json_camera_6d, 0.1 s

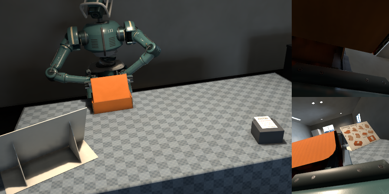R -345 -68 1793, 12 22 -97, -98 16 -9, 12. L -125 -101 1826, 22 20 -95, 97 -13 19, 2. Base. Camera 853, -6 -90 -44
{"right": {"position": [-0.345, -0.068, 1.793], "rotation": [-0.135, -0.962, -0.235, -0.983, 0.159, -0.088], "gripper": 0.012}, "left": {"position": [-0.125, -0.101, 1.826], "rotation": [0.082, 0.971, 0.225, 0.973, -0.127, 0.194], "gripper": 0.002}, "base": [0.000, 0.000, 0.000]}

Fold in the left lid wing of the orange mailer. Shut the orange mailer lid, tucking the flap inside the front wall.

{"right": {"position": [-0.345, -0.066, 1.792], "rotation": [-0.130, -0.962, -0.240, -0.984, 0.154, -0.085], "gripper": 0.020}, "left": {"position": [-0.126, -0.100, 1.827], "rotation": [0.071, 0.966, 0.248, 0.975, -0.121, 0.189], "gripper": 0.001}, "base": [0.000, 0.000, 0.000]}
